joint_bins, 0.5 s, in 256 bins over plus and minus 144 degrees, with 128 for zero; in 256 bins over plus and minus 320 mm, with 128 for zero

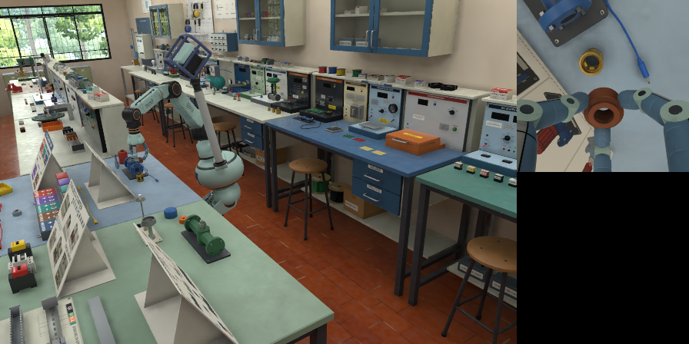R joints -51 21 80 -9 73 -88, 337 403 1003, 0 0 -100, -79 62 0, 33, tips 0 -24 145, 22 13 146, -21 11 146. Torso joints 168. Base. Camera 17 2607 1723, -14 -92 -37, -98 17 -5

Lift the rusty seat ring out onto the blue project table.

124 136 127 127 122 133 32 128 128 128 128 128 128 128 128 128 128 128 128 128
